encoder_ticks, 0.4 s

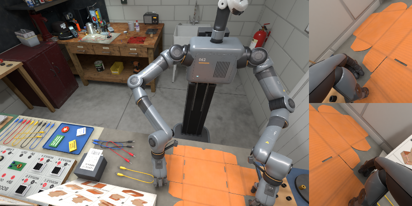R joints 45 58 -64 93 49 -50 44, 631 -233 21, -13 -2 -99, 98 17 -13, 72, tips 17 2 123, 28 91 125, 6 91 124, -17 92 121. L joints 38 38 -42 80 41 -60 24, 669 199 18, -12 3 -99, -96 24 12, 32, tips 17 -22 123, 26 -70 124, 6 -71 124, -15 -72 121. Torso joints 723. Base. Camera 920 -190 831, -70 -15 -70, -16 99 -4
2560,2708,1322,3110,2606,1474,2545,72,17,2,123,28,91,125,6,91,124,-17,92,121,2480,2481,1566,2961,2517,1364,2325,32,17,-22,123,26,-70,124,6,-71,124,-15,-72,121,723,0,0,2048

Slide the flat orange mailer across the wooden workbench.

2514,2759,1331,3210,2569,1457,2594,73,17,2,123,28,92,124,6,91,124,-17,92,121,2413,2525,1579,3082,2497,1326,2365,35,17,-22,123,26,-74,126,6,-72,125,-15,-71,121,722,0,0,2048
